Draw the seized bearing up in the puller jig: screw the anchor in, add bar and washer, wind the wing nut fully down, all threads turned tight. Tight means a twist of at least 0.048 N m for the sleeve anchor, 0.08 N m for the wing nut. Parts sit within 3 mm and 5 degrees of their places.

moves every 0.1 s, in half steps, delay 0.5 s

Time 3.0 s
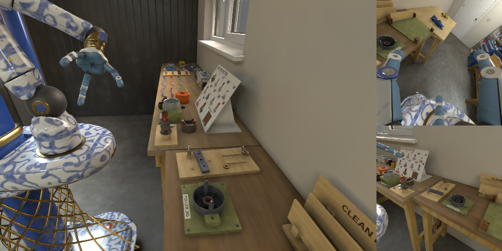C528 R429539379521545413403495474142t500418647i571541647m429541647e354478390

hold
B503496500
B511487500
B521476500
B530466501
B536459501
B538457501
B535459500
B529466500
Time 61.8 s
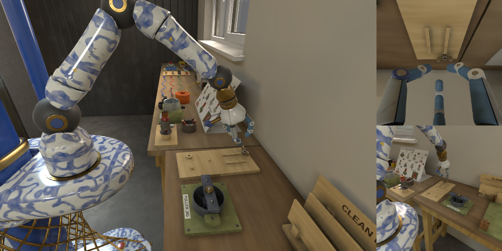C528 R551597401542590511528476593036t500474646i522513646m477513646e457494391

R510508499497500512500
R520518502493500523500
R524522505490500533500
R522520502490502535500
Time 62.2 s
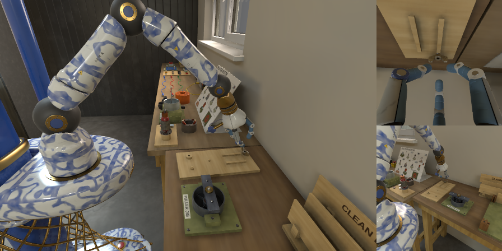C528 R553601404546588512525475594036t500474646i522513646m477513646e459496391

R518522502490502535500
R516526502490500535500
R510530501490500533500
R506534501493500527500
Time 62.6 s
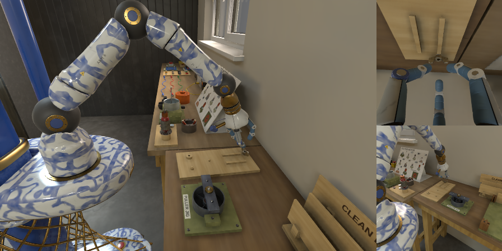C528 R555604404535593509527480594036t500474646i522513646m477513646e465503395

R502534500496500516500
R502528500
R500514502
hold
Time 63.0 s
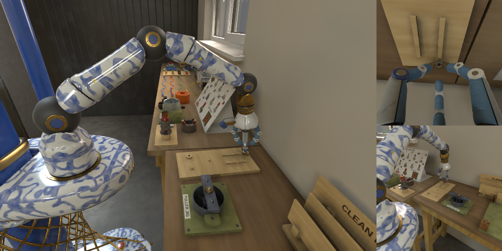C528 R558609404510599502531495595036t500474646i522513646m477513646e476520397

hold
hold
R496500500t500504500i496498500m504498500
R494500499
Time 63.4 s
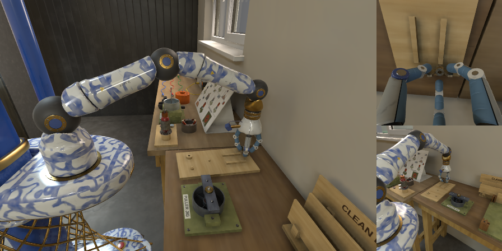C528 R558616404500600500531500595036t500474646i522513646m477513646e480528396

Rt500504500m504498500
Rt500504500i496498500m504498500
Rt500504500i496498500m504498500
Rt500504500m504498500
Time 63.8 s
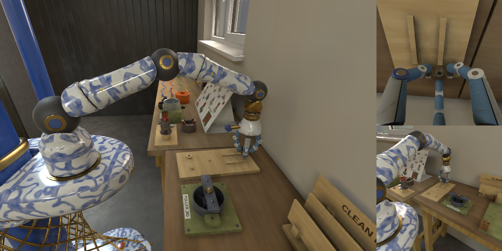C528 R558616404500600500531500595035t500475646i522512646m478513646e480528396

Rt500504500i496498500m504497500
Rt500504500i496498500m504497500
Rt500504500i496498500m500499500
Rt500499500i496497500
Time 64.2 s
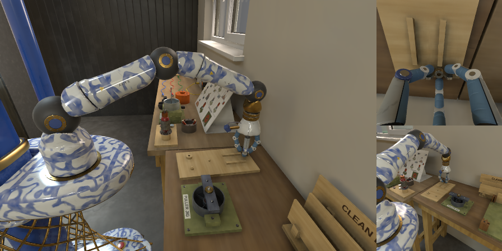C528 R558616404500600500531500595024t500480646i517510646m483510647e480527396

Rt500502499i497498498m505497498
Rt500505498i494496496m509495496
Rt500505498i495498497
Rm507496497
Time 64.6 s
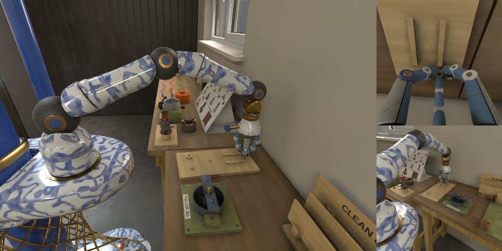C528 R558616404500600500531500595017t500484647i514508647m485509647e480527396

hold
hold
R500482500t500504498i494498497m507495496
R498460498m508495496
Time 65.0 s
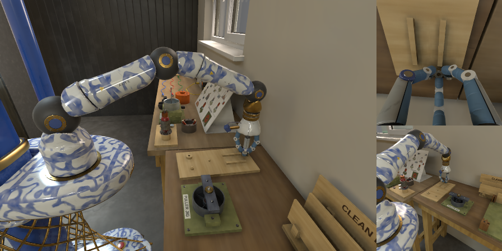C528 R558616404500600500531500595015t500484646i513506646m486508647e480527396

R493434489500492500500
R482420476500482500500t500505498
R467420452500470500500i493498497m509495496e464426482
R451432430500460500500t500506498e455416473
R441452415500450502500e454416461
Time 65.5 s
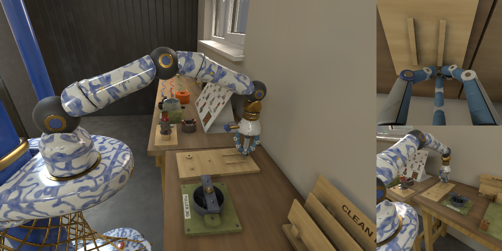C528 R558614404500600500531500595015t500484646i513506646m486508647e479525396

R436470407500444502500i493497497m510494495e455424453
R434484404500440502500
R434492402500436502500
R434496402500436502500
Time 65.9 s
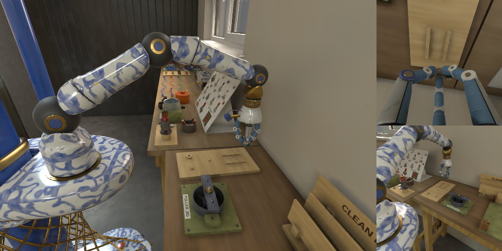C528 R553598397501600500516500599015t500485646i512506646m486508647e472510392

R434500402500438500500
R434502402498442500500
R434504404498446500500
R437506409500454502500
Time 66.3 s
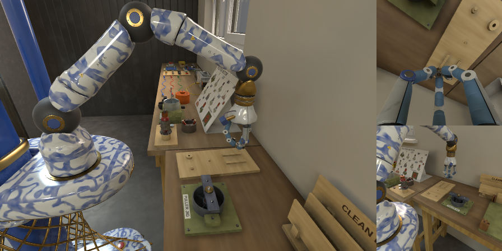C528 R539592378500600500475500597015t500485646i513507646m486508647e462495381

R445510418500464502500
R460514439500476502500
R476518463498488500500
R488512483
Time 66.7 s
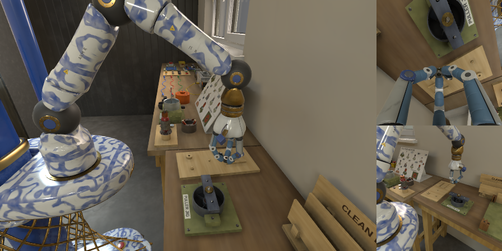C528 R525592358501600500436500577015t500485646i513507646m486508647e454487370

hold
hold
hold
R500502502
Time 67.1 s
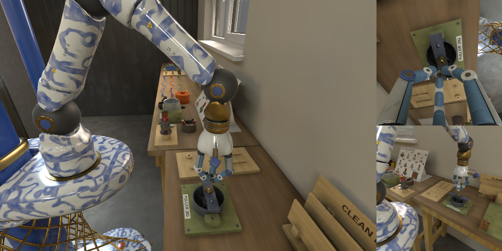C528 R515595342500600501420500560015t500485646i513507646m486508647e450485363

R500506502502500498500
R500510502502500496500
R500510500
R500508500t500506497i493498497
R500508500
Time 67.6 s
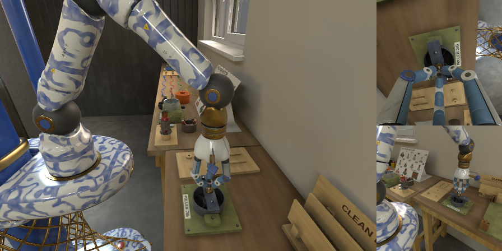C528 R514596341500600500419500559015t500485646i513507646m486508647e450485363

R500508500
R500506500
R500504500
R500502500
